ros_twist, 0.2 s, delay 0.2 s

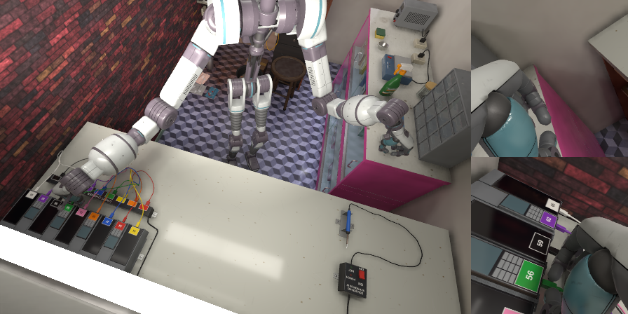R 508 -968 59, 10 -7 -99, -58 -82 0, 2, tips 23 42 133, 27 75 135, 9 55 80. L 621 483 200, 0 1 -100, -50 -87 -1, 3, tips 24 -41 133, 27 -75 135, 9 -55 93. Base. Camera 1003 -386 1102, -48 15 -86, 22 97 5

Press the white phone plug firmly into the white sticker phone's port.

right_twist: {linear: {x: -0.015, y: 0.014, z: 0.053}, angular: {x: 0.00, y: 0.00, z: 0.00}}
right_gripper: {position: 0.006}
right_thumb: {thumb_x: 0.000, thumb_y: 0.000, thumb_z: 0.000}
right_index: {index_x: 0.000, index_y: 0.000, index_z: 0.000}
right_middle: {middle_x: 0.000, middle_y: 0.004, middle_z: 0.017}
left_twist: {linear: {x: 0.000, y: 0.000, z: 0.000}, angular: {x: 0.00, y: 0.00, z: 0.00}}
left_gripper: {position: 0.003}
left_thumb: {thumb_x: 0.000, thumb_y: 0.000, thumb_z: 0.000}
left_index: {index_x: 0.000, index_y: 0.000, index_z: 0.000}
left_middle: {middle_x: 0.000, middle_y: 0.000, middle_z: 0.000}
cmd_vel: {linear: {x: 0.000, y: 0.000}, angular: {z: 0.00}}
